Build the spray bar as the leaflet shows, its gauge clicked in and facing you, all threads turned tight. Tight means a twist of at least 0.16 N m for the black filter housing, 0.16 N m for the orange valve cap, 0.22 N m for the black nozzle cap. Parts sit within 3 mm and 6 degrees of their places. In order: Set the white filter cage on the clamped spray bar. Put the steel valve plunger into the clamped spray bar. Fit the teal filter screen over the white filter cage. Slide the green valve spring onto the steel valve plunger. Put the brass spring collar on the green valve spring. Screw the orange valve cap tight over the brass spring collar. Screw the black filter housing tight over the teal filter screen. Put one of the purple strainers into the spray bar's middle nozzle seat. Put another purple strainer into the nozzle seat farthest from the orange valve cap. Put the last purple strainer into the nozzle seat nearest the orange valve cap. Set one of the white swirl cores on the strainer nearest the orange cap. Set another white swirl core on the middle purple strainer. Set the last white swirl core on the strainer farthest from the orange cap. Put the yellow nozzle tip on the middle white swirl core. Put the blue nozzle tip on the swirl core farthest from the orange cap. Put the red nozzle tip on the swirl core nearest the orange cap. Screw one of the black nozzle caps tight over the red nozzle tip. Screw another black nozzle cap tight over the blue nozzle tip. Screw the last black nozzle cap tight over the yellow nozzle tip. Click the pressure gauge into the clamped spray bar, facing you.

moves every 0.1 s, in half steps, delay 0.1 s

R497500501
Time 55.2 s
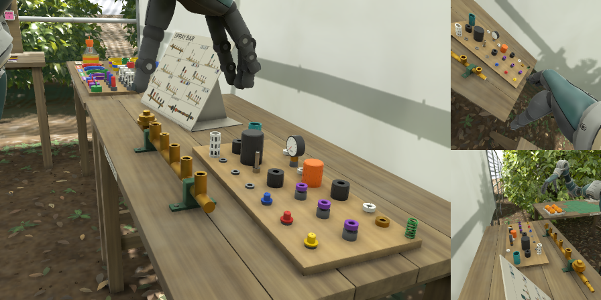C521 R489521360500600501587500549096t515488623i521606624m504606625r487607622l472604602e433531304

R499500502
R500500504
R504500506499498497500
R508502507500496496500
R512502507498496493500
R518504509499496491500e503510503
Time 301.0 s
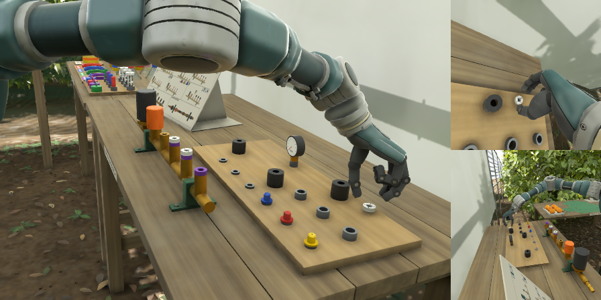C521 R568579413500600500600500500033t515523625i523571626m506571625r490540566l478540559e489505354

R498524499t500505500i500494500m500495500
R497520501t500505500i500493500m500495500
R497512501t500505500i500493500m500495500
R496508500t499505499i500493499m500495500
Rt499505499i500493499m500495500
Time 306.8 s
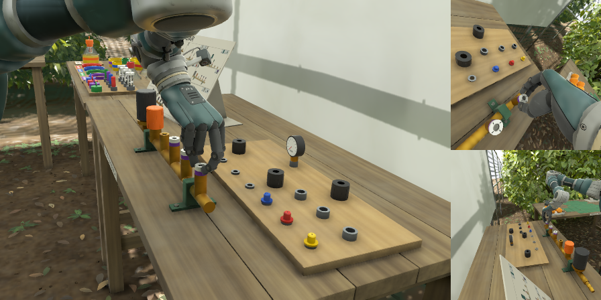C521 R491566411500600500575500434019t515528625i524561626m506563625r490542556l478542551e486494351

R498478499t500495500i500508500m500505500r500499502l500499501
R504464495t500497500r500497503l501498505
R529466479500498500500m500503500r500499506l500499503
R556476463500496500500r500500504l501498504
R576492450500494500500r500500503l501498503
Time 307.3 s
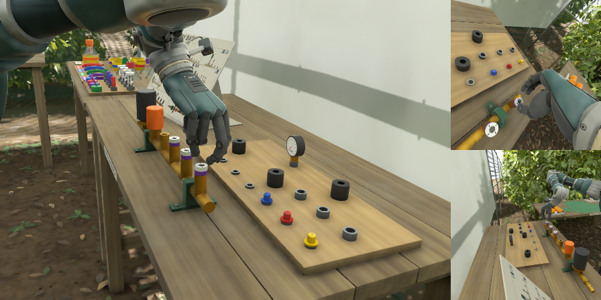C521 R495560408500600500575500434029t515524625i524569626m506569625r490540561l478540555e482494344

R582504445r500500502l501499503
R582514445500496500500r500500502
R582518447500496500500r500500502l500500502e472526455
R582526447500494500500r500500502e475522463
R580532446r500500502e483532472
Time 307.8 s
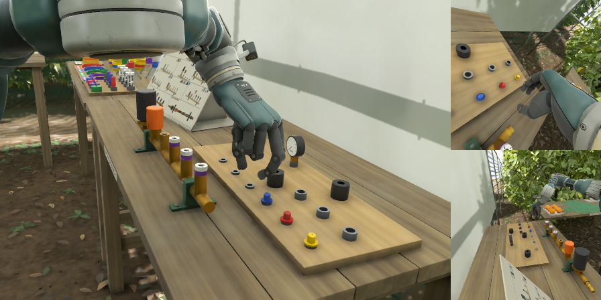C521 R517562395499600500578501437029t515524625i524569626m506569625r490540564l479539559e475501331

R576544450499496497500e489538479
R569552453499496497500e491530484
R549554467501494498500e498524495
R526548482e501524498
R510536495
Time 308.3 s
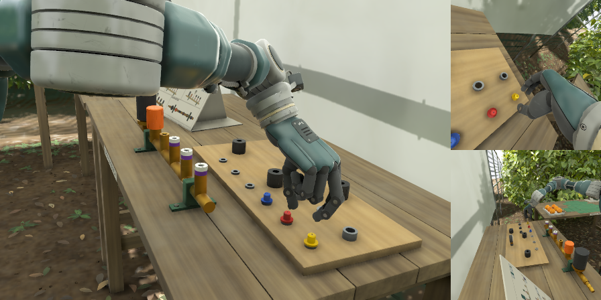C521 R535574383499600500581501441029t515524625i524569626m506569625r490540566l479539559e473508328

R501522498501498498500
R497508501
hold
hold
hold
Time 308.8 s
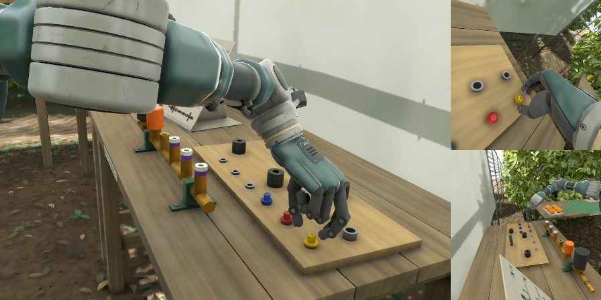C521 R535579383500600500581501442029t515524625i524569626m506569625r490540566l479539559e473509328

R497500501
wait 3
R497504501t500506500i500494500m500495500
R497510501
R497514501t500505500i500493500m500495500
R497514501t500505500i500493500m500495500
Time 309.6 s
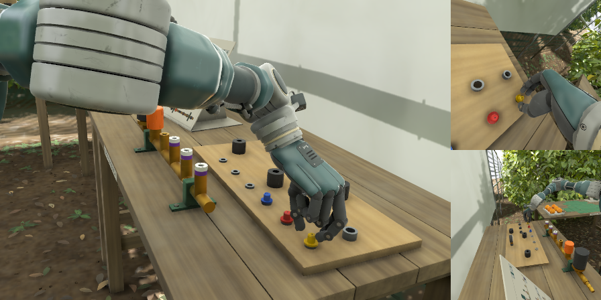C521 R536581383500600500581501442018t515530625i524563626m506564625r490540566l479539559e474510328

R497510501t500505500i500493500m500495500
R497506501t500505500i500493499m500495500
R497502501t500505500i500493499m500495500
Rt500505500i500494500m500495500
Rt500503499i499499500m500499500
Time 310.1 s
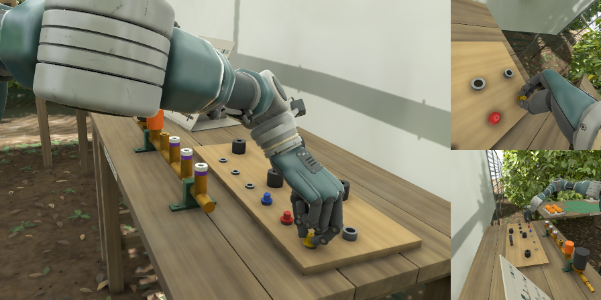C521 R536583383500600500581500442005t515535625i525554626m506558626r490540566l479539559e474510328

Rt501507497i498498498m500498498r500500498l500501499
Rt501508497m500497498r500500497l501500497
R497498501t501506498r500500497l501500497
R497486501r500500497l501500497
R495472502r500500497
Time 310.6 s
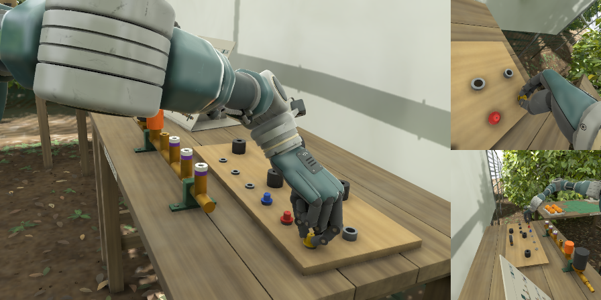C521 R536582383500600500581501442005t515536624i523555625m507558625r490540562l479539556e474510328

R485452511r500500497l500501498
R475438523498498499500
R455432541r500501498l500501499
R439436554500498500500t500506498l500501499
R427444565t500507498i499496499m499496498r500501498l500501498
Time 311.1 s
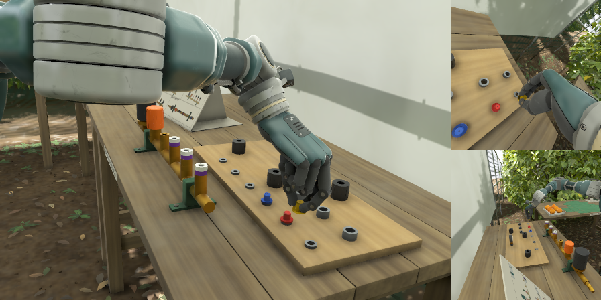C521 R527568390500600500582500443005t515536624i523555625m507558625r490541559l479540553e474507329

R424452568e521470529
R421460569500498500500t500507498i499495498m500495498r500501498
R420466571l500501499
R418472572
R417476574499498502500i499496499r499501499e534462568
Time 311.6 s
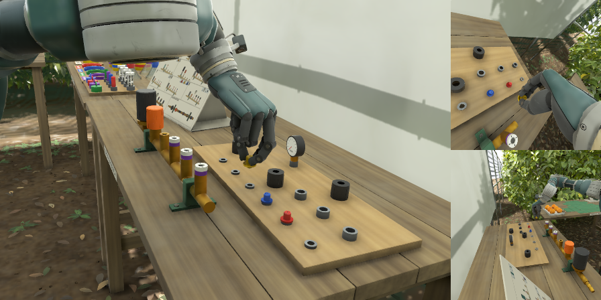C521 R507558408500600500583500444004t515536624i524554625m506558625r490542557l478542551e481499340

R416480576e529442581
R417486574e523426594
R420494571500498500500e515424597
R429502563e509438595
R444514547e508468576
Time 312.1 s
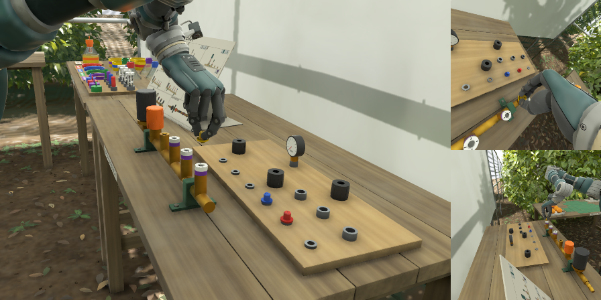C521 R485556427501600500584499445004t515536624i524554626m507558625r490543556l478542551e486483364

R463522531
R482522515
R493516506
hold
hold
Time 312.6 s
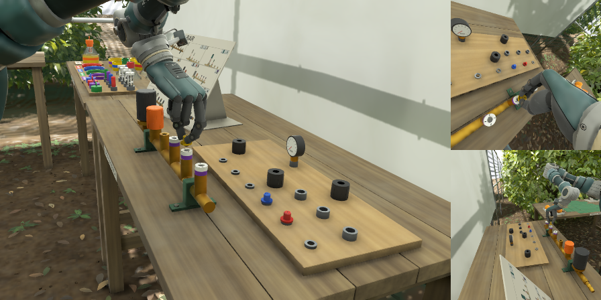C521 R482560429500600500584500445004t515536624i524554626m507558625r490543556l478542551e488482372

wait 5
R497502501
R499506504
R499508504
R499508502
R497508501
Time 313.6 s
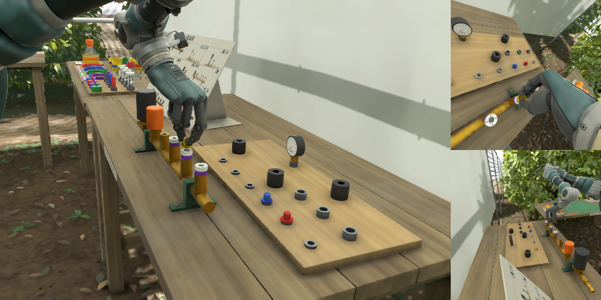C521 R482561430500600500584500445004t515536624i524554626m507558625r490543556l478542551e488483373

R496508500
R496508500
R497508501
R497506501
hold
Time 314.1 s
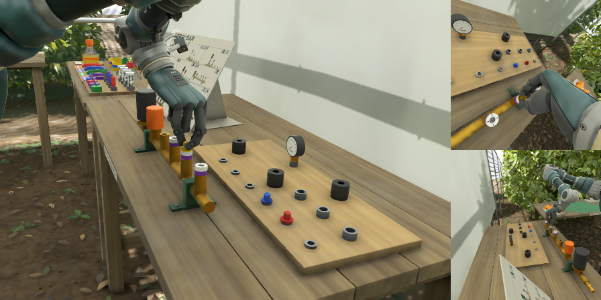C521 R482563430500600500584500445004t515536624i523554625m507558625r490543556l478542551e489484374

R497500501
Rt499507498i500497499
hold
hold
hold
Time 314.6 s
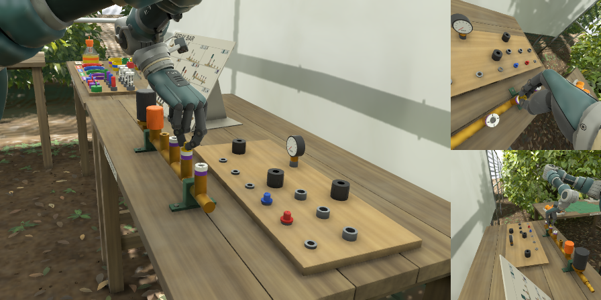C521 R482563430500600500584500445004t515536624i524554625m507558625r490543556l478542551e489484374

hold
R496498499t499505498i499498499m499496498
Rt500502500i500499500m500499500
Rt500499500i500501500m500501500
R497498501t500499500i500502500
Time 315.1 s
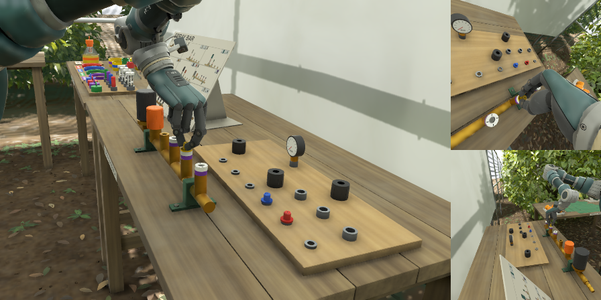C521 R482563430500600500584500445007t515535624i524554626m506559625r490543556l478542551e489484373

R497496501t500498500i500502500m500502500
R499492502500498500500t500498500i500503500m500503500
R500478500500494500500t500495500i500507500m500506500r500499501l500499501
R508466496500488500500t500490500i500513500m500510500r500499504l500500503
R535468487500480500500i500513500m500509500l500499504
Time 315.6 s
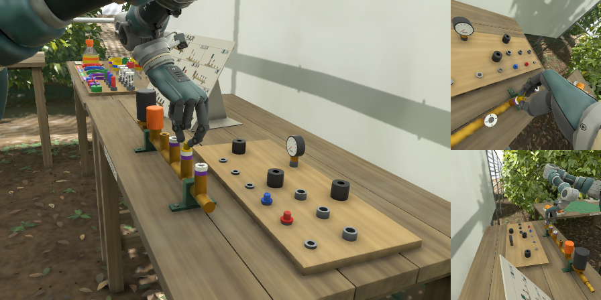C521 R484558429500600500587500450024t514527624i524565625m506567625r490541559l478542553e488483370

R565482480500472500500r500499507l501498506
R587500473500470500500t501497500l501498503
R595512469500470500500r500499504l500500502
R594524471501470498500l500500502
R590534472501470498500r500500501
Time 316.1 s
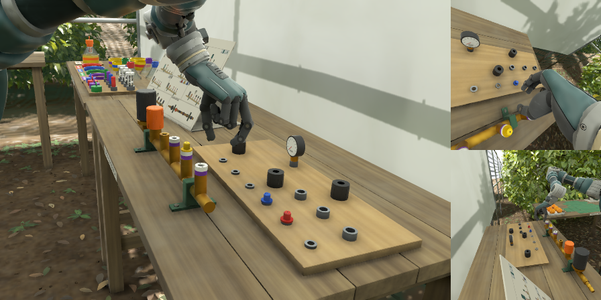C521 R507560422499600500597501475033t515523624i524571625m506571625r490540565l478540559e484490350

R583548473501470498500e486558441
R573560476501470498500i499500500
R549564484501468498500e490554464
R524556492501470498500e491546473
R505540498501480498500e494532483
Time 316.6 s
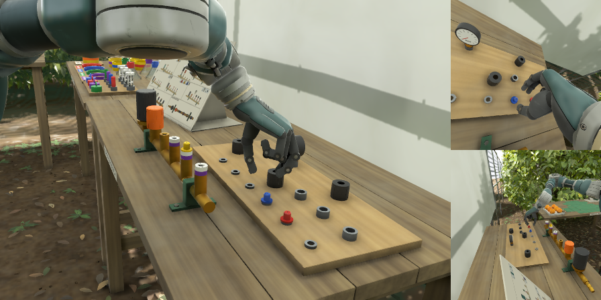C521 R521573418500600499600500499033t515523624i523571625m506571625r490540566l478540559e481502339

R500522500e497518490
R497510503
hold
hold
hold
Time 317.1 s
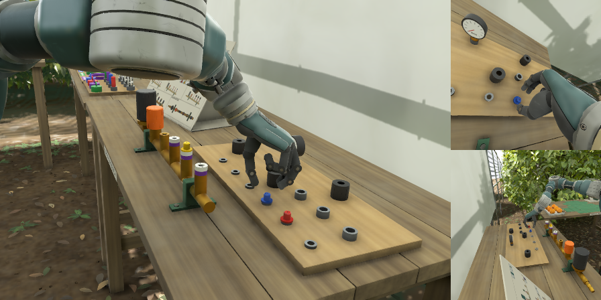C521 R521576418500600500600500502033t515523624i523571625m506571625r490540566l478540559e481504338

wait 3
R497506501t500505500i500495500m500495500
R498514499
R498520499t500505500i500495500m500495500
R497520501t500505500i500495500m500495500
R496518500t500504500i500495500m500495500
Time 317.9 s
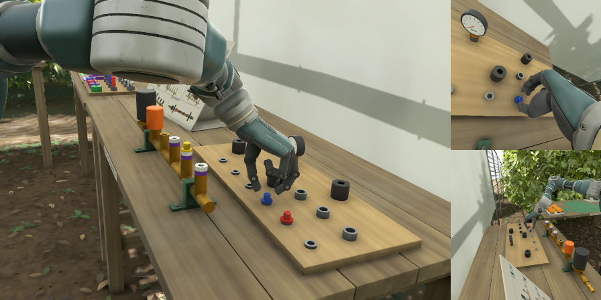C521 R521580418500600500600500502021t515529624i523565626m506565625r490540566l478540559e482506339

R496514500t500504500i500494500m500495500
R498510499t500504500i500494500m500495500
R497506501t499505500i500494500m500495500
Rt499505500i500494500m500495500
Rt500505500i500494500m500495500
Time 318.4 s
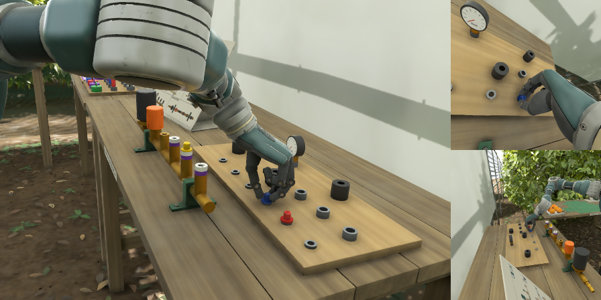C521 R521583418500600500600500502007t515534625i524556626m506557626r490540566l478540559e482507339

Rt500502499i500498499m500499499
Rt501507497i499498498m500497498r500500499l501500499
Rt501510496i499497498m500496497r500500497l501500497
R498496499
R497486501500504500500i499496499r500500497l501500498
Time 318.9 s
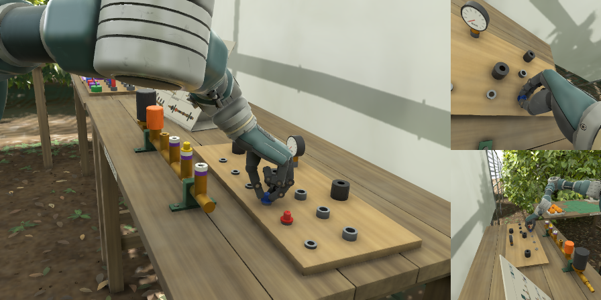C521 R521583418500600500600500502005t515536624i524555625m507557625r490540563l479540557e482507339

R496474500500512500500t500508498m499495498r500500497l501501498
R487456500500522500500l500500498
R474440497500532500500r500500497l500500498
R453430493500538500500
R436430489498540499500r500501497l500501498e500468511
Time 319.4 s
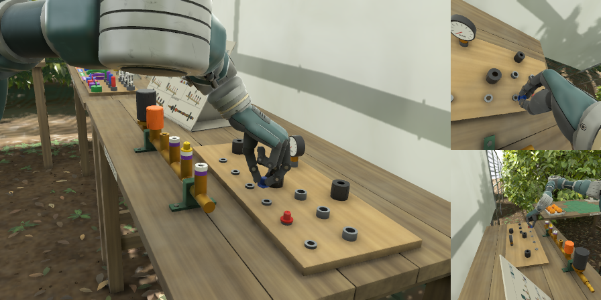C521 R517571417500600501598500481005t515536624i524555626m506557625r490540559l479540554e482503340

R421436488498540499500
R416446486498540499500
R414458485499540502500r500501499l500501498
R418468486499540502500
R431486489497540501500e510466531
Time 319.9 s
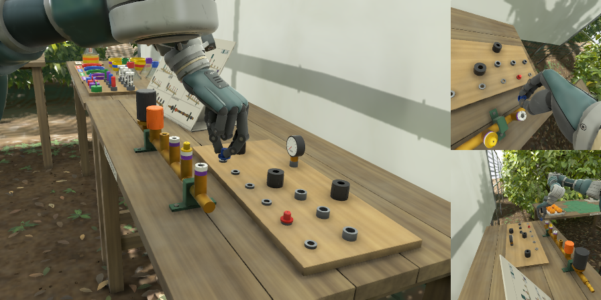C521 R496558412500600501585500448005t515536624i524555626m506557625r490541557l478542551e483496345

R452500493497536501500r500501499e509466533
R474508497498524499500e507484522
R488512498500510500500e502500505
R494508498499502502500e501504498
hold
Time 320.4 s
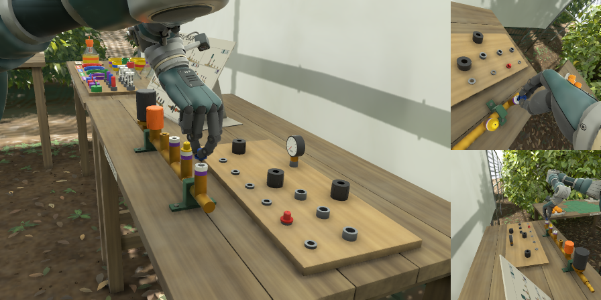C521 R490560411500600500575500434005t515536624i523555626m506557625r490542556l478542551e485492350

R497500503500500500500
R497500503
hold
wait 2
R499500502
R501504503
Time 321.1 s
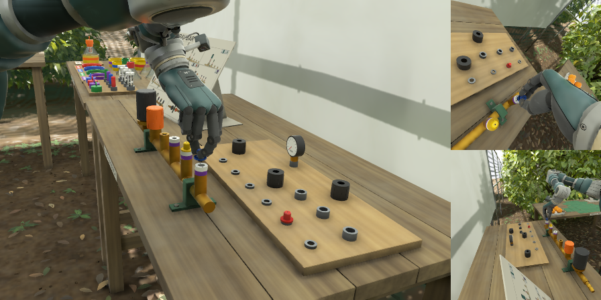C521 R490560411500600500575500434005t515536624i523555626m506557625r490542556l478542551e485492350

R499508502
R499508502
R497508501
R497508501
R496508500
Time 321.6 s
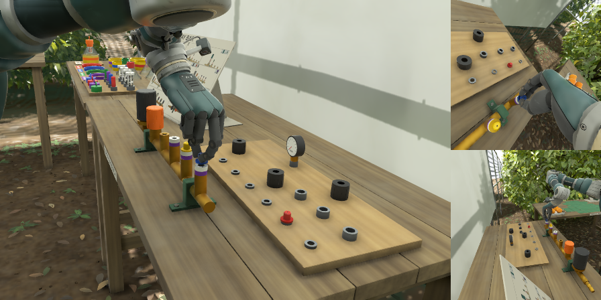C521 R490562411500600500575500434005t515536624i523555626m506557625r490542556l478542551e485493351

R497508501
R497506501
hold
hold
R497502501
